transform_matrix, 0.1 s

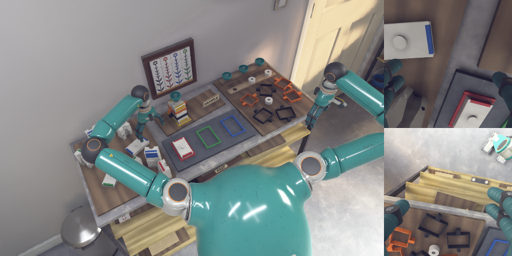R 342 -407 182, 1 0 -100, -53 85 -1, 99, tips 0 -59 145, 12 57 147, -12 57 147. L 520 299 94, 0 -1 -100, 52 -85 1, 114, tips 0 66 146, 12 -65 147, -12 -65 147. Base. Camera -364 192 1117, 64 -6 -77, -19 -98 -8
right matrix: -0.846 -0.533 0.007 0.342 -0.533 0.846 -0.002 -0.407 -0.005 -0.005 -1.000 0.182; gripper: 0.099; thumb: 0.000 -0.059 0.145; index: 0.012 0.057 0.147; middle: -0.012 0.057 0.147
left matrix: 0.855 0.519 0.000 0.520 0.519 -0.855 -0.006 0.299 -0.004 0.005 -1.000 0.094; gripper: 0.114; thumb: 0.000 0.066 0.146; index: 0.012 -0.065 0.147; middle: -0.012 -0.065 0.147
base: 0.000 0.000 0.000

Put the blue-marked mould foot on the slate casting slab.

right matrix: -0.846 -0.533 0.007 0.342 -0.533 0.846 -0.003 -0.407 -0.004 -0.006 -1.000 0.182
left matrix: 0.817 0.577 -0.003 0.515 0.577 -0.817 -0.003 0.343 -0.004 0.001 -1.000 0.087; gripper: 0.115; index: 0.012 -0.066 0.147
